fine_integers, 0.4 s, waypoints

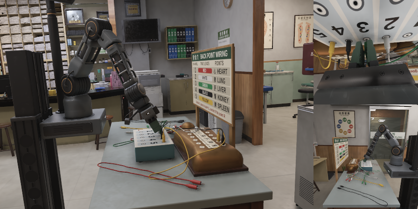R 439 -236 106, 45 -5 -89, 0 100 -6, 10. Base. Camera 323 -1284 390, 11 98 -16, 99 -12 -6
43929,-23590,10624,-214,26717,-820,1023,0,0,0

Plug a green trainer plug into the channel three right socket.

43926,-23587,9664,-181,26776,-842,29,-1,-1,-4
